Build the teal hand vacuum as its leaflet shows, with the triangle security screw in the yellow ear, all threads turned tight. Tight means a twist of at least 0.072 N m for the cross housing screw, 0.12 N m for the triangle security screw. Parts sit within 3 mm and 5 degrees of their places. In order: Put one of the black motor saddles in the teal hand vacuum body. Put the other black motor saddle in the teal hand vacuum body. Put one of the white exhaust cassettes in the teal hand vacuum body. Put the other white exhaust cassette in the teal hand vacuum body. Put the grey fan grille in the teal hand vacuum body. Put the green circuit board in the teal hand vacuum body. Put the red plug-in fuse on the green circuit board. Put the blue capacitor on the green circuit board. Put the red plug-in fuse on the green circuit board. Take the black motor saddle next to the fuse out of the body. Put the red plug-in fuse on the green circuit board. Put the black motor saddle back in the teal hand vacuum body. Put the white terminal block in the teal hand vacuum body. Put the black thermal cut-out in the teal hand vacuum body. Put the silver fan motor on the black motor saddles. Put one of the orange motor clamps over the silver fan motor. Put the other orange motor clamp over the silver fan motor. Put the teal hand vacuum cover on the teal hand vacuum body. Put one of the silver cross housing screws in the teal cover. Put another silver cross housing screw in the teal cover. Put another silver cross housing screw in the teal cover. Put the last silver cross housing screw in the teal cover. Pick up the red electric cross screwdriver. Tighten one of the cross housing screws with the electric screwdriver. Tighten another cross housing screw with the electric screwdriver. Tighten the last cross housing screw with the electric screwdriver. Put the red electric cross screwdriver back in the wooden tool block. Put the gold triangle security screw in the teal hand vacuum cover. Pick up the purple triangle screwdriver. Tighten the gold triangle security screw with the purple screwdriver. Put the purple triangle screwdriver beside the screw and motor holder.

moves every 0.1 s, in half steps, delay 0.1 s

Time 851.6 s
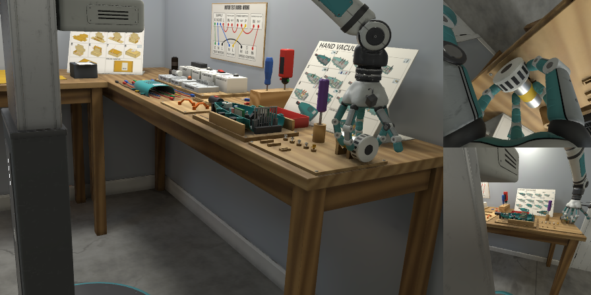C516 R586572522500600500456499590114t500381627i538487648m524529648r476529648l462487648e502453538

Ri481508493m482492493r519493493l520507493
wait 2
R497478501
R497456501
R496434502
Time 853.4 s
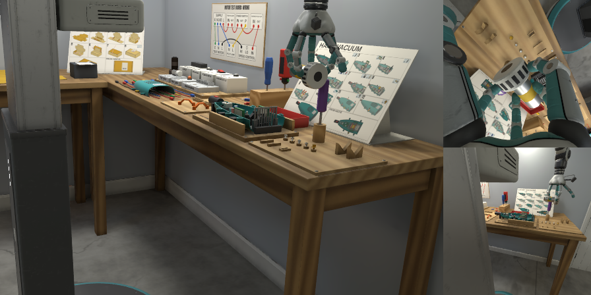C516 R554533556501600500454500589113t500381627i538490648m524529647r476529647l463488648e476401556

R421514583500498500500
R421522583
R425530580502498501500
R432538576
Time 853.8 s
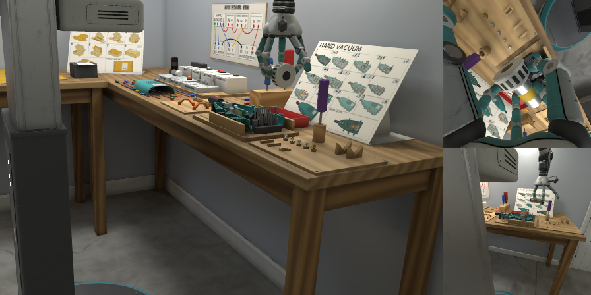C516 R536537574501600500453501588113t500381627i538490648m524529647r476529647l463488648e470397565

R442548568502498501500
R458556554
R474558538
R494554517
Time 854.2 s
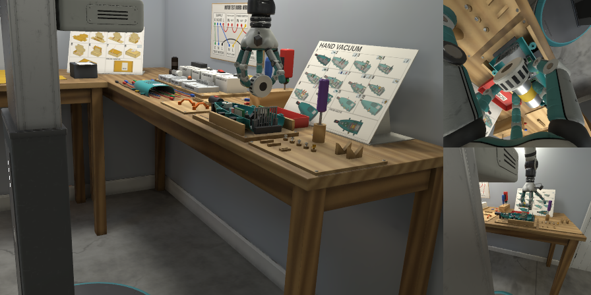C516 R526549588500600500452500588113t500381627i538490648m524529647r476529647l463488648e473401573

R509548501
R514536492
R515522491500498500500
R509508494
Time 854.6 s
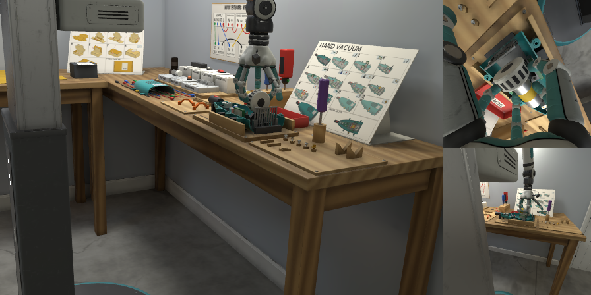C516 R527559589500600500452500588113t500381627i538490648m524529647r476529647l463488648e480408574

R502500497
hold
hold
hold
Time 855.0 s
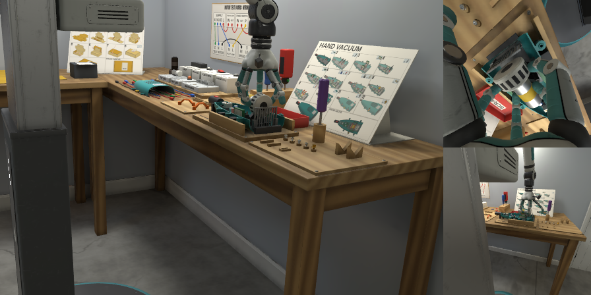C516 R528560588500600500451500587113t500381627i538490648m524529647r476529647l463488648e480408574

hold
R499496497
R500496496
hold
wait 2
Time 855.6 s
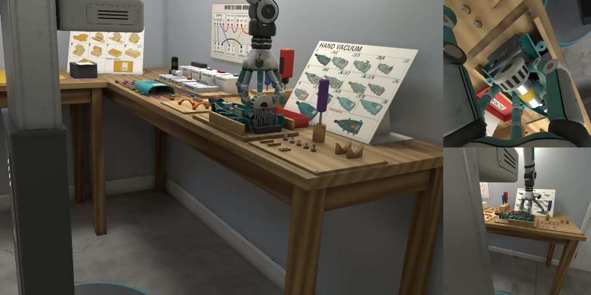C516 R529560588500600500451500587113t500381627i538490648m524529647r476529647l463488648e480408574

R497500501497500498500
R497502501493498496500
R497506501495498497500
R497508501
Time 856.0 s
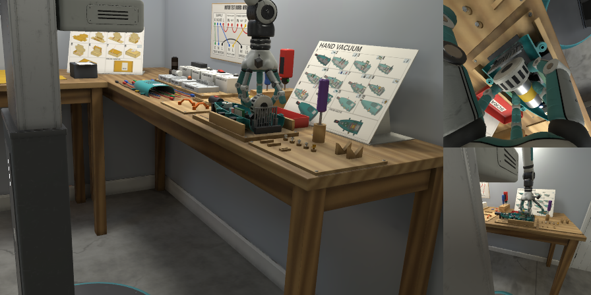C516 R528561588502600497450504587113t500381627i538490648m524529647r476529647l463488648e480409575

R498510499
R499512497
R499512497
R498510499
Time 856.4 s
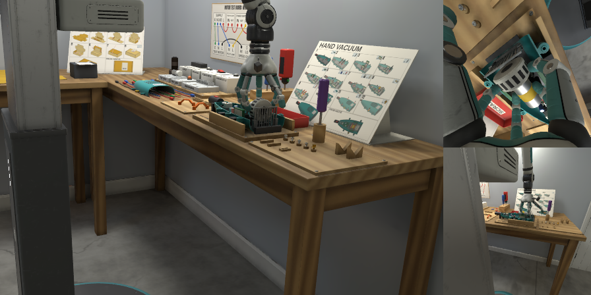C516 R528565588502600496450504587113t500381627i538490648m524529647r476529647l463488648e482411576

R498508499
R498508499
R498508499
R498506499
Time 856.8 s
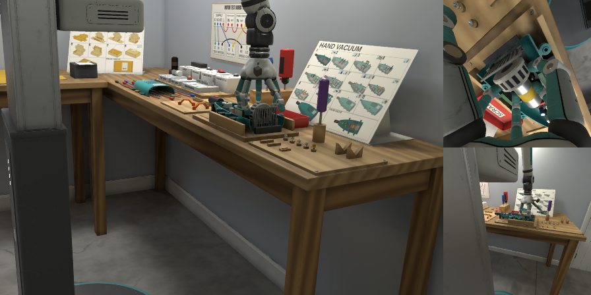C516 R528567588502600496450504587113t500381627i538490648m524529647r476529647l463488648e484413577

R501504498
R501502498
hold
hold
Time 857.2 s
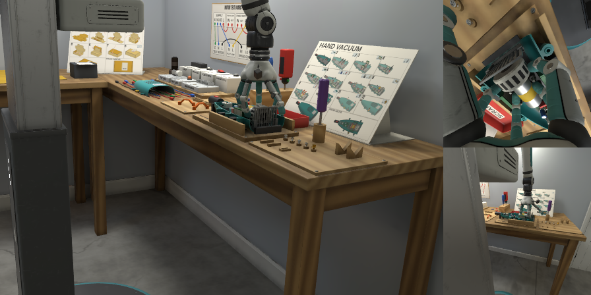C516 R529568588502600497450504587113t500381627i538490648m524529647r476529647l463488648e484414577

hold
Ri507498500m502503500r498503500l493498500
Ri510497500m503504500r497504500l490497500
Ri513495499m504506500r496506500l487496499
